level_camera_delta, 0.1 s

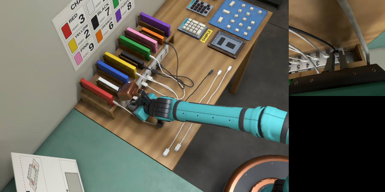R -124 1161 602, -62 65 43, -57 0 -82, 15. Camera 1199, -6 87 49, 100 6 0

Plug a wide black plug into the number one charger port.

R500500500500500500485
